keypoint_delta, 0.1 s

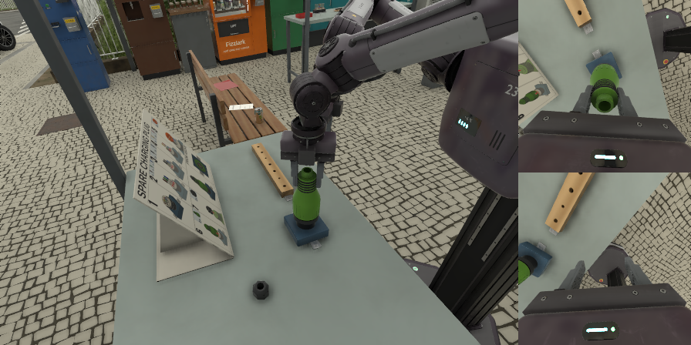R 159 434 712, 0 100 0, 46 0 89, 72. L 76 410 481, 0 100 0, 98 0 -20, 42. Base. Camera 583, -5 62 79, 100 9 0

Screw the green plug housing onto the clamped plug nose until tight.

R500500500500500499500500499 L500500499510499499490499502 B500500500
